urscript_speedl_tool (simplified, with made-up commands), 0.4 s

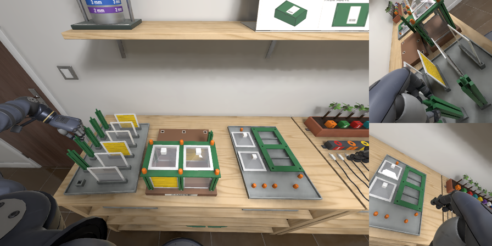R 467 343 155, 0 100 0, 31 0 95, 96, tips 15 -12 123, 21 106 124, 4 106 125, -13 107 122, -28 104 102. L -512 518 420, 0 100 0, -100 0 -3, 7, tips 14 -29 124, 16 -59 125, 7 -43 69, -10 -40 61, -21 -40 56. Base. Head 18 44. Camera 692, 0 70 72, 100 0 0

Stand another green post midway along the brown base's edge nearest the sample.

right: speedl(in_tool([0.000, 0.000, 0.000, 0.00, 0.00, 0.00]), a=5)
right: rq_move(0)
right: set_thumb([0.000, 0.000, 0.000])
right: set_index([0.000, 0.000, 0.000])
right: set_middle([0.000, 0.000, 0.000])
right: set_ring([0.000, 0.000, 0.000])
right: set_little([0.000, 0.000, 0.000])
left: speedl(in_tool([-0.002, -0.040, -0.145, 0.00, 0.00, 0.00]), a=5)
left: rq_move(255)
left: set_thumb([0.000, 0.000, 0.000])
left: set_index([0.000, 0.000, 0.000])
left: set_middle([0.000, 0.000, -0.011])
left: set_ring([0.000, -0.003, -0.010])
left: set_little([-0.002, 0.000, -0.008])
set_base([0.000, 0.000, 0.000])
set_head([0.00, 0.00])
